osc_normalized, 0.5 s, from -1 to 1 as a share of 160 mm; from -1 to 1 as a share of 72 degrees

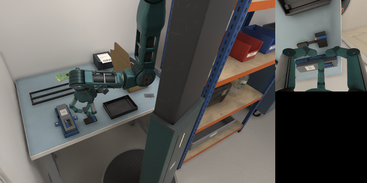R 250 187 881, 3 11 -99, -49 87 8, 27, tips 0 -21 137, 19 11 137, -19 11 137. Base. Camera -324 528 1555, 48 -61 -64, -75 -66 7

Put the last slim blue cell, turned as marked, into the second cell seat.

[-0.107, -0.181, -0.111, -0.077, 0.011, 0.166, 0.64, 0.000, 0.000, 0.000, 0.000, 0.000, 0.000, 0.000, 0.000, 0.000, 0.000, 0.000, 0.000]
